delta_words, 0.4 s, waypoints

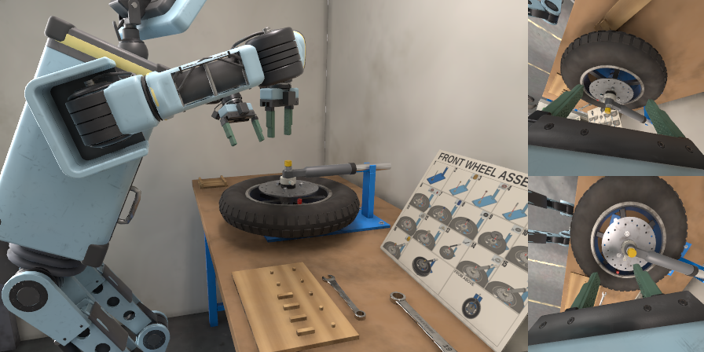R 41 145 1078, -1 100 1, 69 0 72, 60. L -57 190 1240, 35 86 -37, 72 0 70, 110. Base. Camera 449, 0 25 97, 100 2 0

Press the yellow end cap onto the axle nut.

R left 6 up 10 near 6 tipaway 0 L up 1 tipaway 0
